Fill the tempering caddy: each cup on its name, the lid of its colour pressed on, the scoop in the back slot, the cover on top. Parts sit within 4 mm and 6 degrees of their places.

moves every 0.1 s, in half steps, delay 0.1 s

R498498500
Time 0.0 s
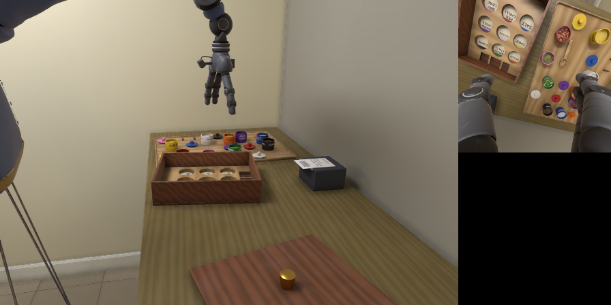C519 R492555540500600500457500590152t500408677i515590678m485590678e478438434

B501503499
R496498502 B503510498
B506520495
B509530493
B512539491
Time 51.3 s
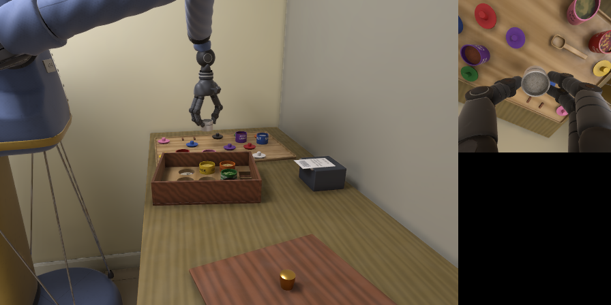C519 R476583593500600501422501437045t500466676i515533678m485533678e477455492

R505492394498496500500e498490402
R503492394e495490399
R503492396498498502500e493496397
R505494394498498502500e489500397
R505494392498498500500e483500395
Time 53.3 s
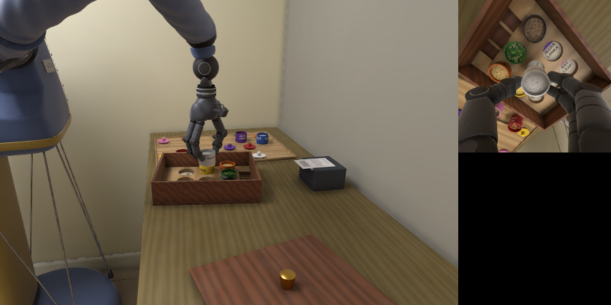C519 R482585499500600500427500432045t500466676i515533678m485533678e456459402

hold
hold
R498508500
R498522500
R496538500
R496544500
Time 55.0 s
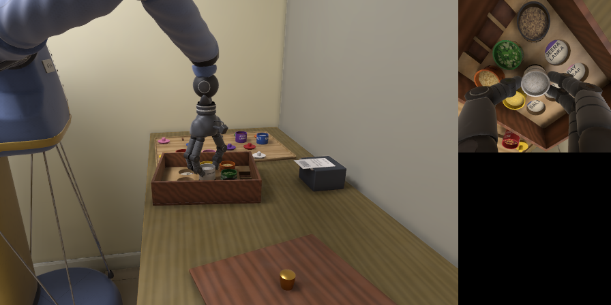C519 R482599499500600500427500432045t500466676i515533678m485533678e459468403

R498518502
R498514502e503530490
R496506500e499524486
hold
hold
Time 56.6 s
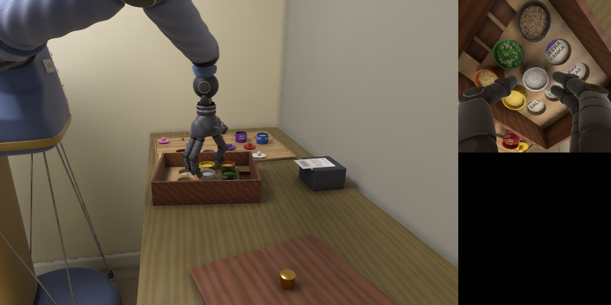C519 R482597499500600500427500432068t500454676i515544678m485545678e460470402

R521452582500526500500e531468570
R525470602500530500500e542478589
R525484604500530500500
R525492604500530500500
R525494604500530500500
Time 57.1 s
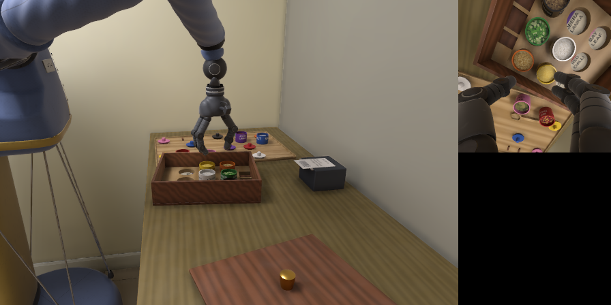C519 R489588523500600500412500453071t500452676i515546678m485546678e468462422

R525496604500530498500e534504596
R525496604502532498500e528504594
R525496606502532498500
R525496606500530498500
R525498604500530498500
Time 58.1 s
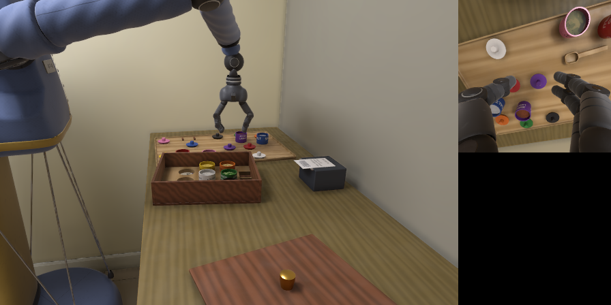C519 R505587581499600499401500511071t500452676i515546678m485546678e481467478

R525500604502530498500e487490611
R525500602500530498500e485506611
R522510594500528498500
R521518582500524498500
R514524557502518498500
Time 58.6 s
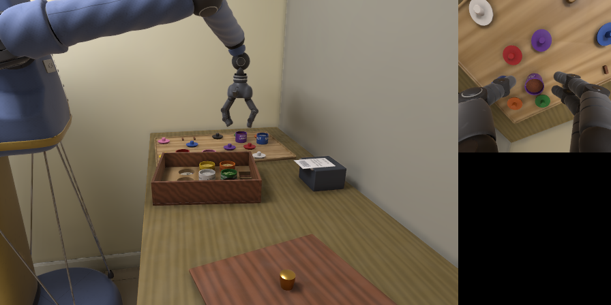C519 R512589609499600499408499538071t500452676i515546678m485546678e478469508

R508526535502512496500
R503518514
R498510504
hold
hold
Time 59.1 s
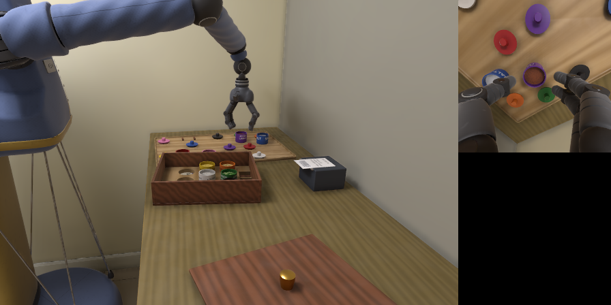C519 R514595615500600500411500545071t500452676i515546678m485546678e477475517

R498498502
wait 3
R498506500t500505500i500495500m500495500
R500518500
R500528500t500505500i500495500m500495500
R500532500t500505500i500495500m500495500
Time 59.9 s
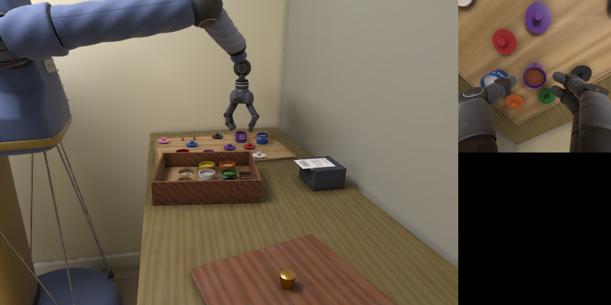C519 R514597615500600500411500545065t500456676i515543678m485543678e477477517

R498528500t500505500i500495500m500495500
R496518500t500505500i500495500m500495500
R498506500t500505500i500495500m500495500
R498500500t500505500i500495500m500495500
Rt500505500i500495500m500495500
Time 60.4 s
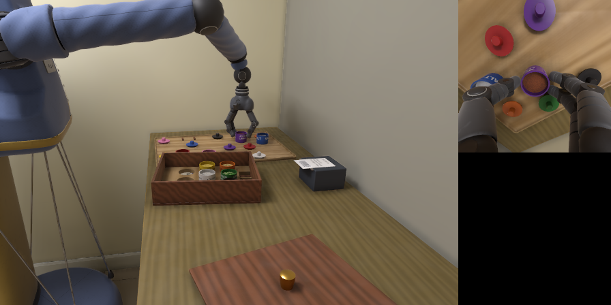C519 R515604615500600500411500545051t500463677i515536678m485536678e478481518

Rt500499500i500495500m500499500
Rt500505499i500497499m500496499
R498496502t500510497i500494498m500493498
R498486502t500516496i500491497m500490497
R498474502
R498460500i500490498m500489498e496480506
R496456500i500489498e493474510
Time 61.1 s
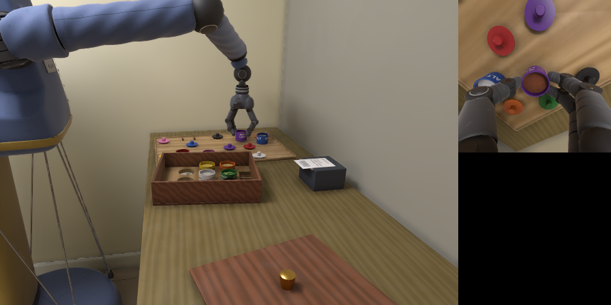C519 R515601615501600500411500545045t500466676i515533678m485533678e478480517

R496470502e496486506
Re499506508
R498498500
hold
R498494500
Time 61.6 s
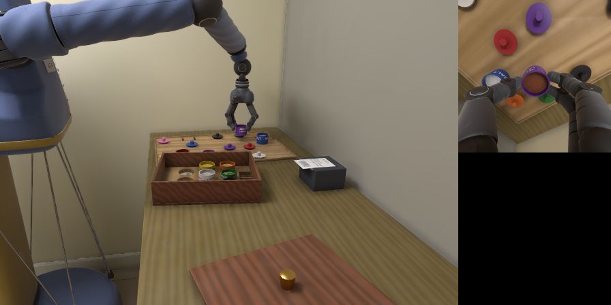C519 R515595615501600500411500545045t500466676i515533678m485533678e477476517

R496480498
R495466492
R490452467
R484444439
R479452416e509464418
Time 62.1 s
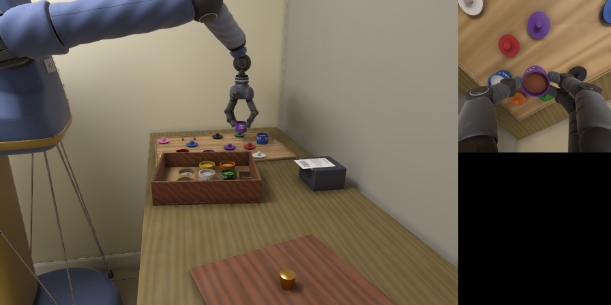C519 R514589612501600500411501545045t500466676i515533678m485533678e478472512

R476468404498502502500
R475482400
R475492400
R475494400e505494400
R473494398e500494402
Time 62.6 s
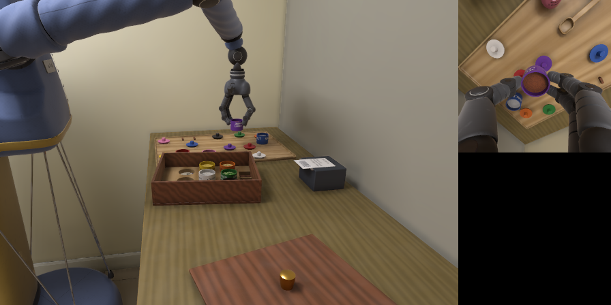C519 R508582586501600500411501546045t500466676i515533678m485533678e480464485

R473494398500502502500e497498402
R473496398e492500403
R475494398e488500403
R475494400e484500405
R475494400e480502404
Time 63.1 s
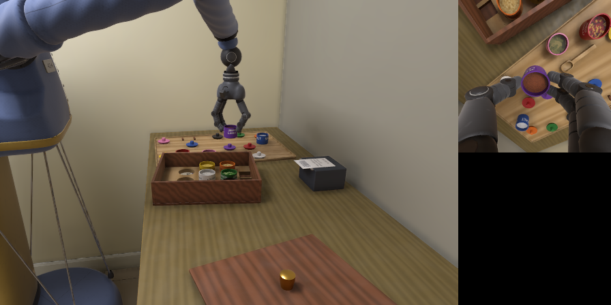C519 R501581557501600501412500547045t500466676i515533678m485533678e478462455

R475494400e476502404
R475494400498502502500
R475494398e466488410
R475494398e458472415
R472492402e456486411
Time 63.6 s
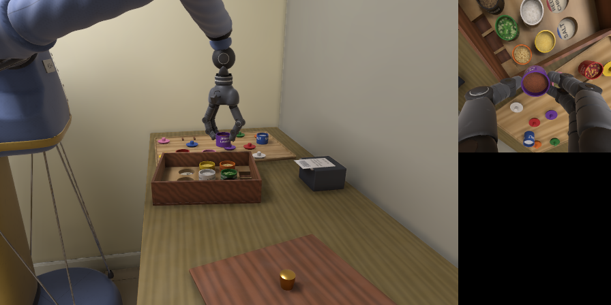C519 R494580528500600500412500547045t500466676i515533678m485533678e470460428

R473494400498502500500e454504403
R475496398e452514403
R475496400e450520406
R476498404e448526408
R478504410e448526414
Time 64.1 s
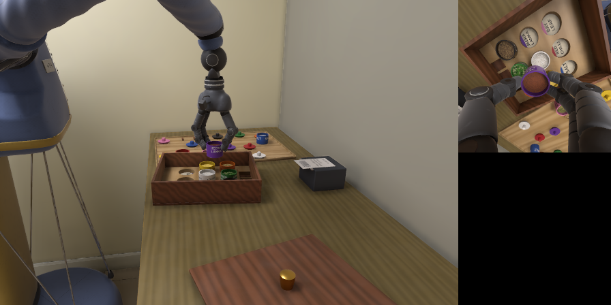C519 R488580500501600501412500548045t500466676i515533678m485533678e456460402

R479510422e453524429
R484516445498502502500
R488518465
R495514484
R496508494
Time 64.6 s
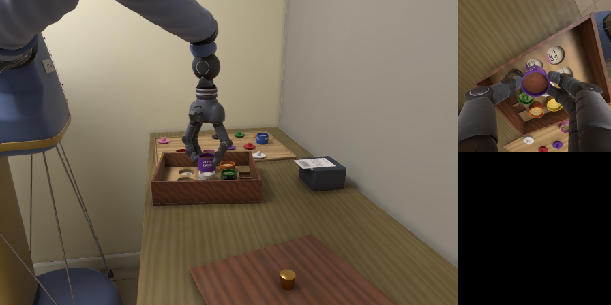C519 R483584481500600500413500549045t500466676i515533678m485533678e445467385

R496502500
hold
hold
hold
hold
R498504502
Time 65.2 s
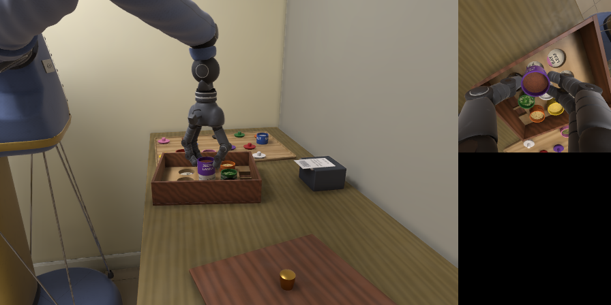C519 R483585480500600500413500549045t500466676i515533678m485533678e445468385

R498512502
R498522504
R500532504500500498500
R500536504
R496534502e506516500
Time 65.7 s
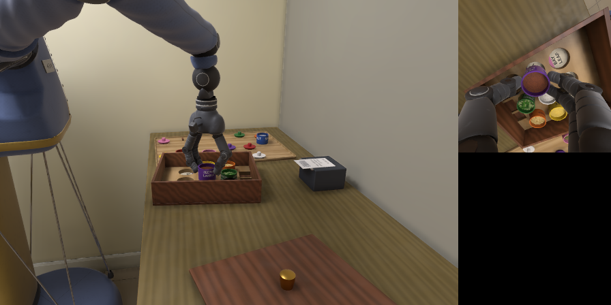C519 R483592480500600500413500549045t500466676i515533678m485533678e447470386

R496524500e502510498
R496514502
R498506502
hold
hold
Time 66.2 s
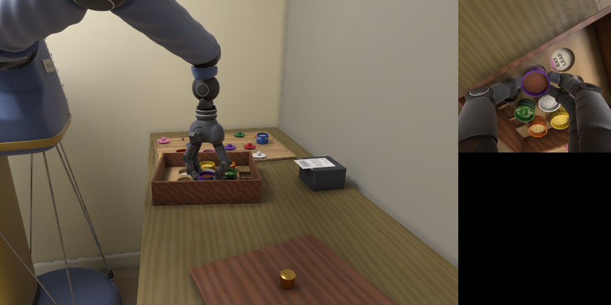C519 R483598480500600500413500549045t500466676i515533678m485533678e448473387

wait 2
R496502500
R496508500
R496514500
R498516502
R498516502
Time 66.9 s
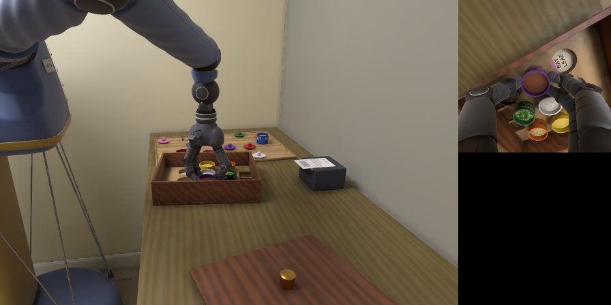C519 R483600480500600500413500549045t500466676i515533678m485533678e449474386

R498514502
R498508502
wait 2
Rt500507499i500495499m500494499
R498496502t500501500i500499500m500499500
Rt500499500i500502500m500502500
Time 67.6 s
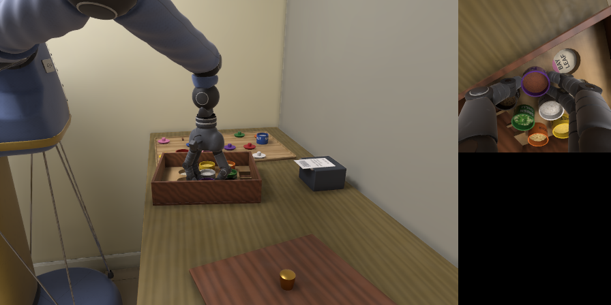C519 R483603480500600500413500549045t500465676i515533678m485533678e449476387

R498496500t500498500i500503500m500503500
R498490500t500497500i500504500m500504500
R498478502t500492500i500508500m500508500
R498458506t500489500i500510500m500511500e490480493
R501440514
R515440543m500505500
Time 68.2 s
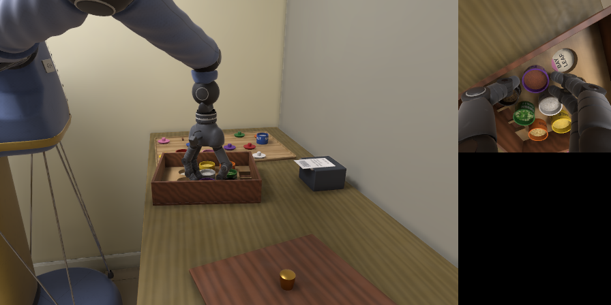C519 R483599480501600500413500549062t500457677i515542678m485542678e448473386

R529450574
R538468593e553470582
R538482597500498500500e552476588
R538490597e550486588
R538494597e548492589
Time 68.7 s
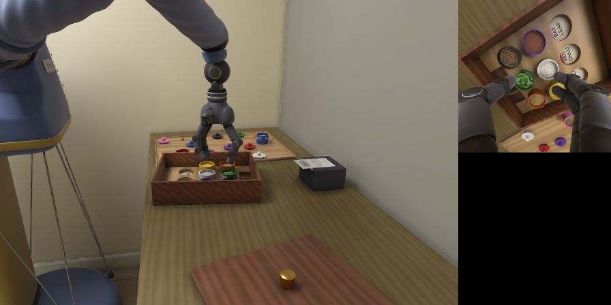C519 R492588500500600500412500548071t500452677i515546678m485546678e459464404

R538496599e546496591
R538498599e542500591
R540496597e538504593
R538496597502498500500e534506594
R538496599e530506592
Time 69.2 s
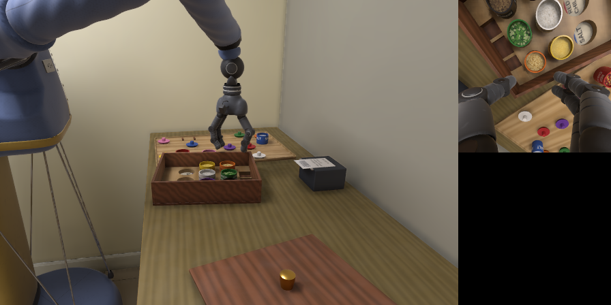C519 R503587527500600499412500548071t500452677i515546678m485546678e472462431

R538496599e526506594
R538496597
R538496597500498498500
R540496597
R538498599
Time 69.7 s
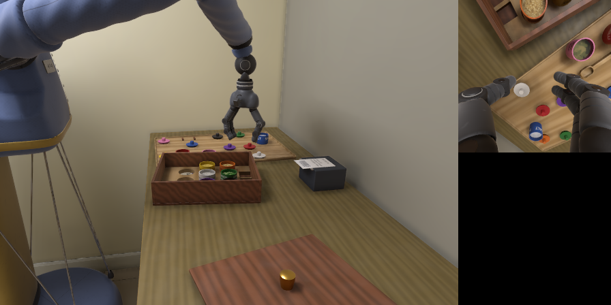C519 R513587551499600500412499547071t500452677i515546678m485546678e479463459

R538498597e507510601
R538496597
R538496597
R538498597500498496500
R538500597
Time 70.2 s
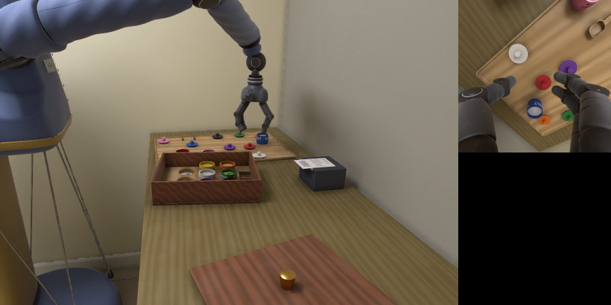C519 R526587581499600500412499547071t500452677i515546678m485546678e480466488

R536504595
R534510586
R529516574e481538601
R521524551e483532575
R512526531e491534547
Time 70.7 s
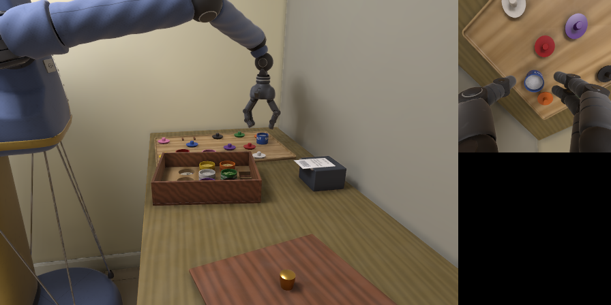C519 R536590606499600499411500546071t500452677i515546678m485546678e476473518

R503518512e498530524
R500510502e499518512
R498502500
hold
R498496502500498500500
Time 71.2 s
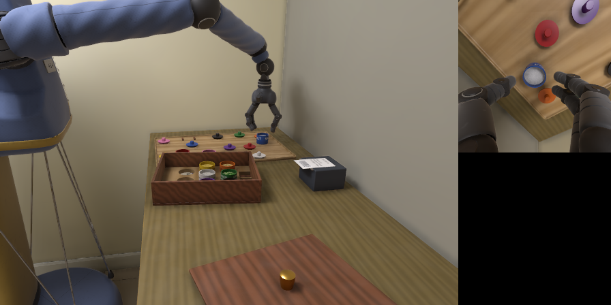C519 R538595610500600500411500546071t500452677i515546678m485546678e475477524

hold
hold
hold
hold
R498508498t500504500i500496500m500496500
R498518496t500505500i500495500m500495500
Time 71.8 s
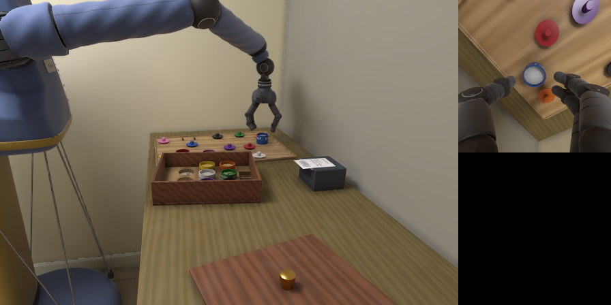C519 R538595610500600500411500545071t500452677i515546678m485546678e475477524

R500528496t500505500i500495500m500495500
R500532498t500505500i500495500m500495500
R498528500t500505500i500495500m500495500
R496520502t500505500i500495500m500495500
R496508502t500505500i500495500m500494500
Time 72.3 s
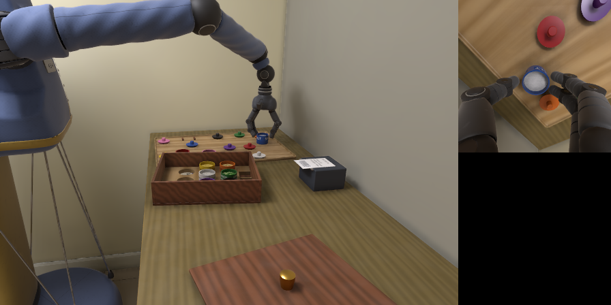C519 R539602609500600500411500545059t500459677i515540678m485541678e476482524

Rt500505500i500495500m500494500
Rt500505500i500495500m500494500
Rt500501500i500495500m500499500
Rt500503499i500498499m500497499
R498496500t500509498i500495499m500493498
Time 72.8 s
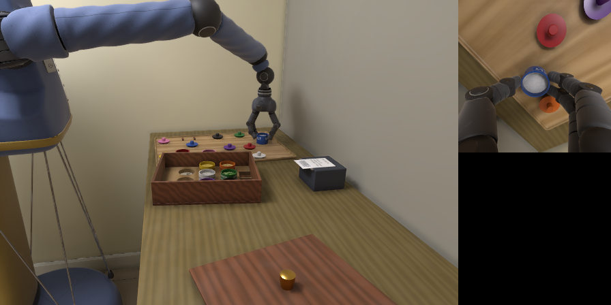C519 R539604610500600500411500545048t500464677i515534679m485534679e476483524

R498486500t500514496i500491497m500489497
R496472500t500515496i500490497m500489497
R496460500t500515496i500489497m500488497
R498456500
R498470502i500490498
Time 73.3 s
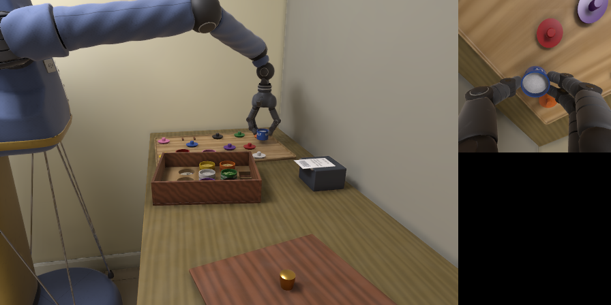C519 R539598609500600500411500545045t500466676i515533678m485533678e476480523

hold
hold
hold
R494480498
R489462491
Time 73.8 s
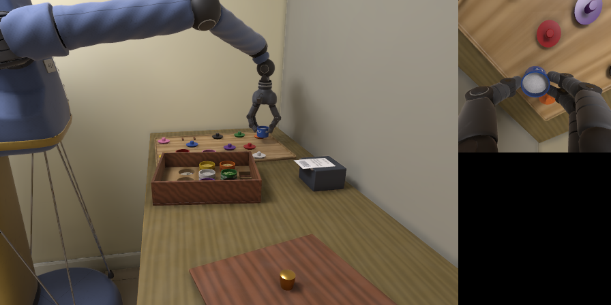C519 R539595609500600500411500545045t500466676i515533678m485533678e476478523

R472446470500494500500
R453444447500486500500e509444426
R443454428500478500500e510444408
R433470419500472502500e508454402
R431484417500470502500
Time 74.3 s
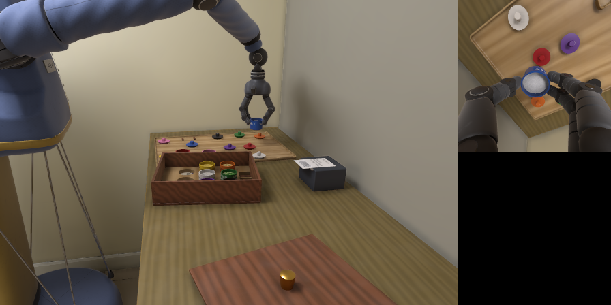C519 R528583596501600500406501533045t500466676i515533678m485533678e478465506

R429492417500470502500
R427494417498472504500
R427494417498472504500
R429494417500470502500e494478411
R429494415500470502500e490480413
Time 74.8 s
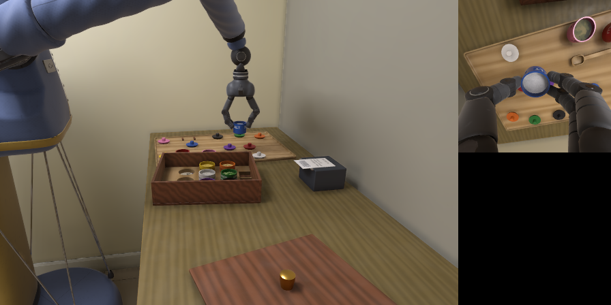C519 R509581573501600500400501506045t500466676i515533678m485533678e478456478

R427494415498470502500e488484415
R429496415498470502500e486488415
R431494415500470502500e483488417
R429494415500472502500e479488416
R429494417498472502500
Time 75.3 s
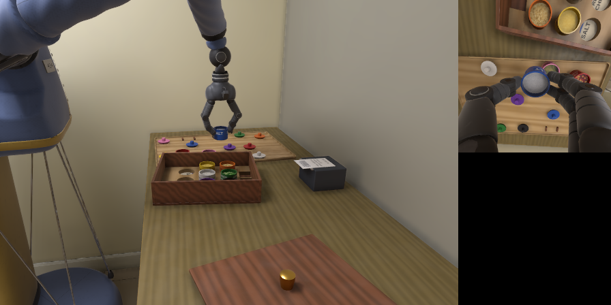C519 R490580549501600501403502478045t500466676i515533678m485533678e473450453

R429496417498470502500
R429496417498470502500
R431498417498472502500e471500418
R437502424498474502500e473502426
R442508434498476502500e476508432
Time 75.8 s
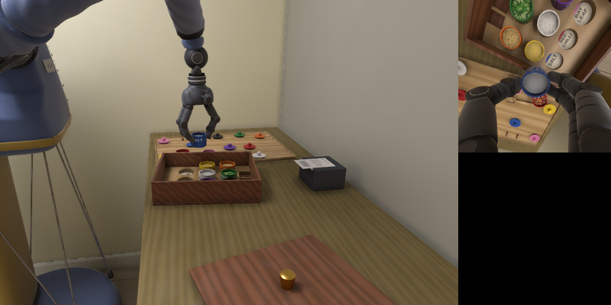C519 R473580528501600501411501454045t500466676i515533678m485533678e466448430

R457516453498482502500e487518453
R472520470498490502500e496522472
R485518485e501524480
R492510495500498502500e503526484
Re503520490
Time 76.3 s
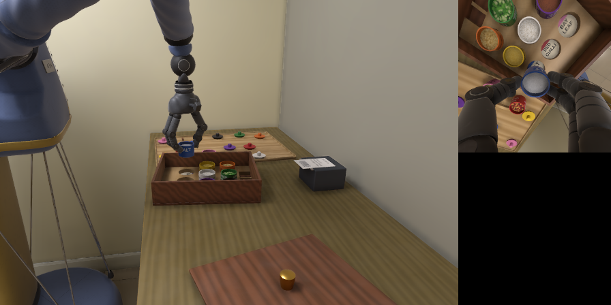C519 R463585516500600500418500442045t500466676i515533678m485533678e462452419

hold
hold
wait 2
R498504500
R498512500
R498524500
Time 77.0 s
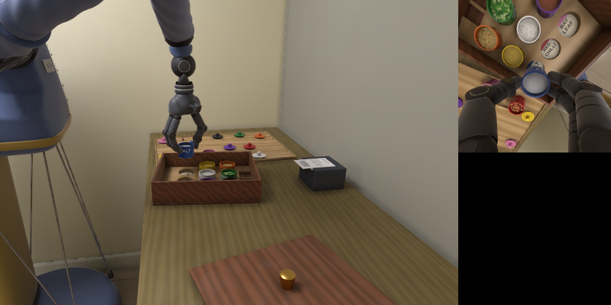C519 R463586516500600500419500442045t500466676i515533678m485533678e463454418

R498534500
R496538502
R496534502e512540497
R496526502e511546491
R498516500e505540486
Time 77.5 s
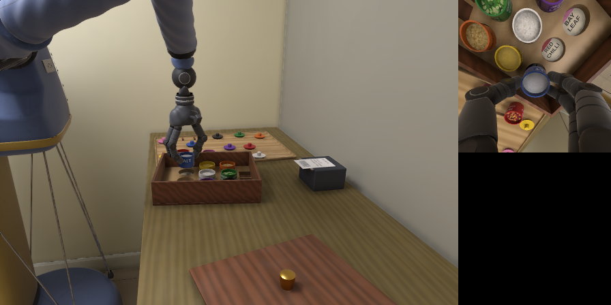C519 R463595516499600500419500442045t500466676i515533678m485533678e466461419

R498506500e501524488
hold
R498496504500500498500
hold
hold
